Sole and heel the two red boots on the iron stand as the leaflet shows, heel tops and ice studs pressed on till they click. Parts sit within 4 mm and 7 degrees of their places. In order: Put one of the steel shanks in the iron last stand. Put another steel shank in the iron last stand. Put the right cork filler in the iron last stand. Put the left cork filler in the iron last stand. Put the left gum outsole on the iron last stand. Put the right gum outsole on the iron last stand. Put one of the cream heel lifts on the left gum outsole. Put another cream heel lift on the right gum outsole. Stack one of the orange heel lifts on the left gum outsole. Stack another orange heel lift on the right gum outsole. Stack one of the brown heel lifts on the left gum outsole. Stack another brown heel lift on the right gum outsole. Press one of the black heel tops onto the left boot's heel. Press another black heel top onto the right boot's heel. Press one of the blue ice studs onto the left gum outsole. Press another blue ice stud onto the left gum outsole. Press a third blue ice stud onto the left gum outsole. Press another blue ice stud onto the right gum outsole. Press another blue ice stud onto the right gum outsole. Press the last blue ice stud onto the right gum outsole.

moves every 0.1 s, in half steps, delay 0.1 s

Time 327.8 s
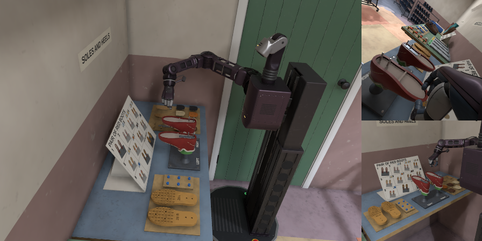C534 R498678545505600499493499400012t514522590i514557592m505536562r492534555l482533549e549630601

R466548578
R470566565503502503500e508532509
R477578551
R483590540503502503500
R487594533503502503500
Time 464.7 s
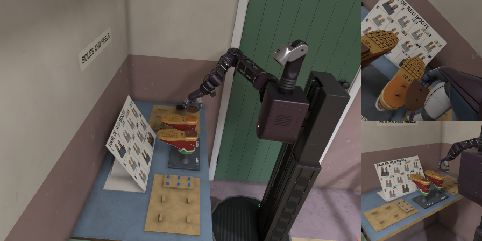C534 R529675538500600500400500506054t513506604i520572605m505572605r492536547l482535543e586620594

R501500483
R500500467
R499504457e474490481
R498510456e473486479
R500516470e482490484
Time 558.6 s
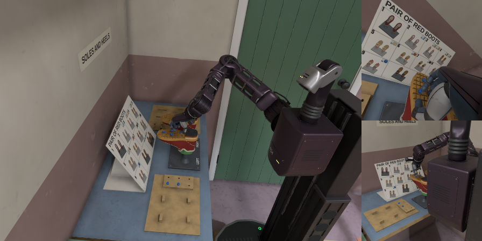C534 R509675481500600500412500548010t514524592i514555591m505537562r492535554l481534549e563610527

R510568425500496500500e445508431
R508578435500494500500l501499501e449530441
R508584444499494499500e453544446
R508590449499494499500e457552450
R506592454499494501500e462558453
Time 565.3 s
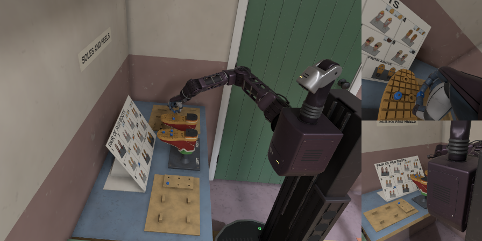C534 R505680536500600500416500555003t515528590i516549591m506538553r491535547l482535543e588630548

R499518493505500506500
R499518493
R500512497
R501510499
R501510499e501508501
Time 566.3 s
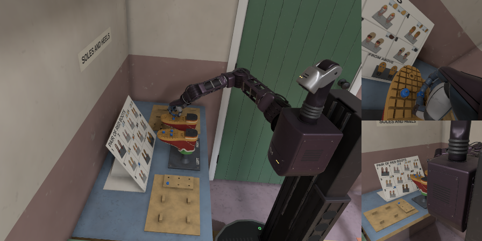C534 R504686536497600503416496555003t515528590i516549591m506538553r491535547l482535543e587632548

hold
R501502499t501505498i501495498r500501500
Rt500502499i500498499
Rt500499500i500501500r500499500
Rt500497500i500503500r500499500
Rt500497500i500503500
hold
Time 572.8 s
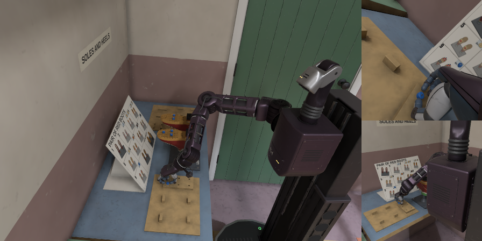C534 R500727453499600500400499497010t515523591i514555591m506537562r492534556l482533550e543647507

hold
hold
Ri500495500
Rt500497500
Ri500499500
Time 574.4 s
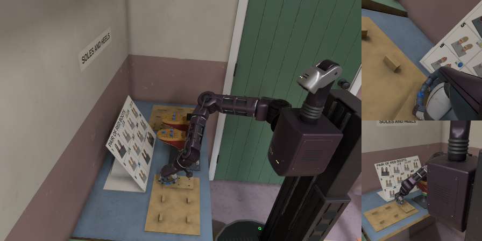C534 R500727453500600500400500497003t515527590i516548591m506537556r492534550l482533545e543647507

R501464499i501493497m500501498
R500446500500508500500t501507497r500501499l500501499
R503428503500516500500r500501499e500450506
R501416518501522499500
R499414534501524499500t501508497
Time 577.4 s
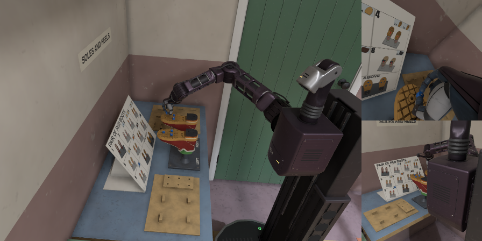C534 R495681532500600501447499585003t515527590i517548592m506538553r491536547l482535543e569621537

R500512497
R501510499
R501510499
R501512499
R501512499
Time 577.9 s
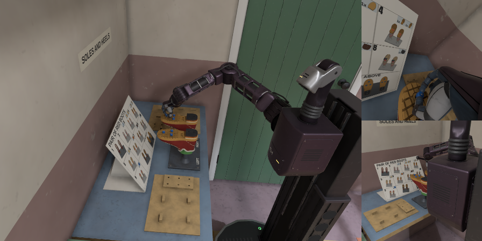C534 R495684532498600503447496585003t515527591i517548592m506538553r491536547l482535543e568622537

R501508499
hold
hold
R501502499t501504499i500496498
Rt500499500i500499500
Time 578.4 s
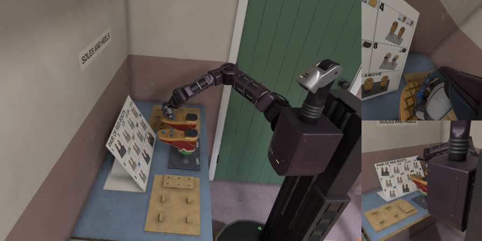C534 R495686532498600503447496585003t515527591i517548592m506538553r491536547l482535543e568622537

Rt500498500i500502500
Rt500496500i500504500
hold
hold
Rt500501500i499503500m500499503r500500501l500500501
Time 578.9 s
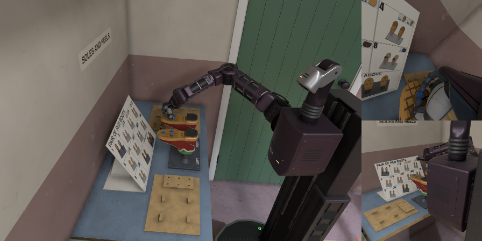C534 R495686532498600503447496585008t515524591i517551592m506538553r491536547l482535543e568623537

hold
R500494497499500499500
R500482497494500497500r500500501l500500501
R500480497494500497500t500505500i499495500m500500507r500498507l501498506
R501488499
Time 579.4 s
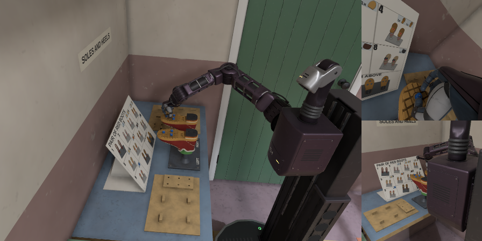C534 R494684532500600501447499585008t515525591i516554592m506537556r491536549l481535544e568622537

Ri500495500
Ri501495500l500500502
Ri501495500
Rt500502500i501495500
Rt500503500i500496500
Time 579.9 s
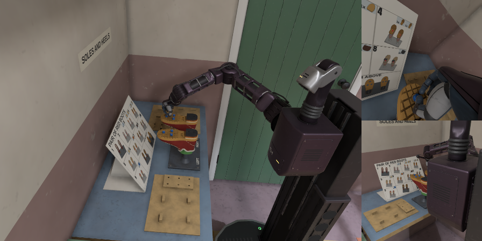C534 R494683532500600500447500585000t515530591i516546592m506537562r491534555l482533550e569622537

Rt500504500
R502504496t500504499i500498499
R503508497t500505499i500499499
R501512499t500501499i500498499
R501514499t500502498i500497498m500500499r500500499l500500499
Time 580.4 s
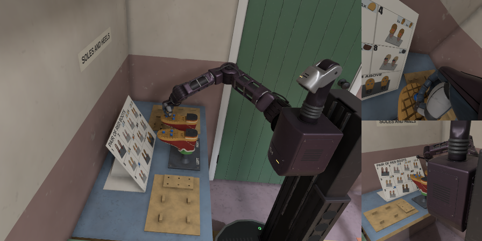C534 R495683532500600500447500585000t515533591i516543592m506537562r491534555l482533550e569622537

R501514499t501503498i501495498m500500498r500500498l500500498
Rm500500497
R501512499r500501498l501501498
hold
Rm500500499
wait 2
R501502499
R501484499
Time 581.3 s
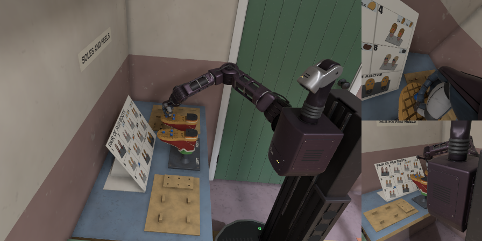C534 R494684532499600500447499585000t515533590i517542590m506537559r491535552l482534547e568622537

R509466498501496499500
R523458495500490500500t501505498i501496498e532482517
R537462496500480500500t501502501i500499501
R548472496500470500500t501487512i497516512m499500502r500500501l500500501
R554482497500466500500t498466515i497537515m499500503r500500502
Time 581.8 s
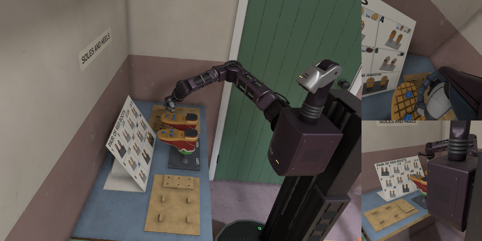C534 R499676532500600500440500580000t515533591i517541592m506537559r491535552l482534547e575620540

R554484497500466500500t499461511i496545509m500500503
R555484495500464497500t498470502m500500502l500500501
R556484492500464497500t499484498r500500501
R554486494500464500500
R553486495500464500500t499497499r500499501l500499501
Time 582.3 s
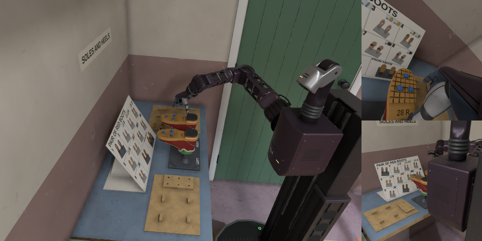C534 R512671531500600501419500559055t514494605i513586605m505537562r491535554l482534549e593629550

R555486495499464499500
R555486495499466499500
R555486495500464500500e558536504
R554486494501464499500
R551488496500468497500
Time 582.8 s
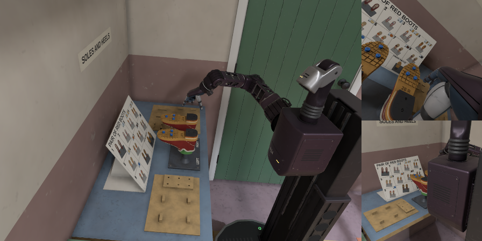C534 R528666530499600500403499525060t513490603i513587604m505537562r491534555l482533550e610643553

R543488496499474499500e538518497
R531492496499484499500e528506498
hold
R501502499501498499500
hold
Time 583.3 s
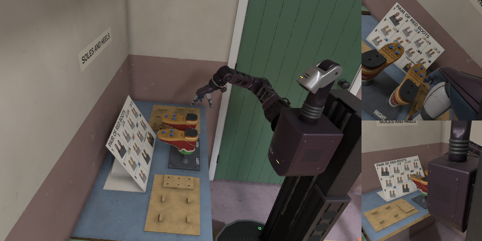C534 R538664530500600500400500506060t513490603i513587604m505537562r491534555l482533550e619646552

R499502499500500500500
hold
hold
hold
hold
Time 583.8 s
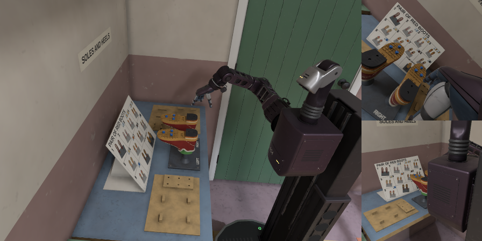C534 R538664530500600501400500505060t513490603i513587604m505537562r491534555l482533550e619646552

hold
hold
hold
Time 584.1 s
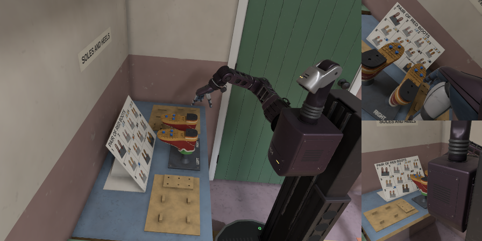C534 R538664530500600501400500505060t513490603i513587604m505537562r491534555l482533550e619646552

hold
hold
hold
hold
hold
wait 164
done
